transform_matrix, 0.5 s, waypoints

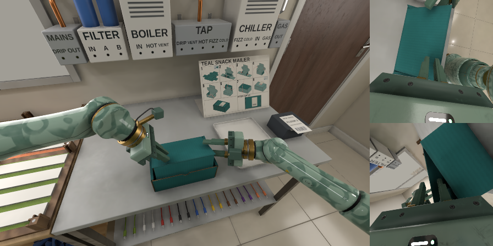R 478 -175 899, 44 88 -18, -38 0 -93, 30. L 454 -24 930, 0 -52 -85, -100 0 0, 13. Base. Head -14 42. Camera 174 -20 1315, 72 -18 -67, -24 -97 0
right matrix: 0.812 -0.378 0.444 0.478 -0.480 0.001 0.877 -0.175 -0.332 -0.926 -0.181 0.899; gripper: 0.030
left matrix: -0.005 -1.000 0.000 0.454 -0.852 0.004 -0.523 -0.024 0.523 -0.003 -0.852 0.930; gripper: 0.013
base: 0.000 0.000 0.000
head: -0.243 0.735

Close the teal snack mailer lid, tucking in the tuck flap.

right matrix: 0.770 -0.338 0.542 0.473 -0.541 0.106 0.835 -0.266 -0.339 -0.935 -0.101 0.896
left matrix: -0.006 -1.000 0.001 0.448 -0.852 0.005 -0.523 -0.024 0.523 -0.004 -0.852 0.909
